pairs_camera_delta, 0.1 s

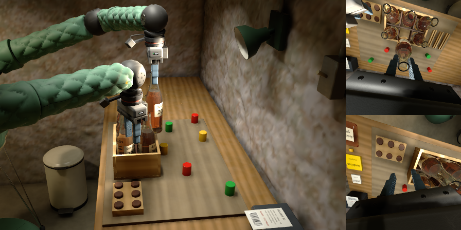R -129 69 1103, -3 90 44, -58 -37 73, 41. L -65 -127 1207, -2 90 43, -14 -43 89, 28. Camera 756, 3 -90 -43

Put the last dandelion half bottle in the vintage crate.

R: position x=+2 y=+52 z=+12 rotation rx=-0.3 ry=-5.1 rz=-2.1 | L: position x=-27 y=+5 z=-2 rotation rx=+0.0 ry=-0.1 rz=+0.1 grip=-28
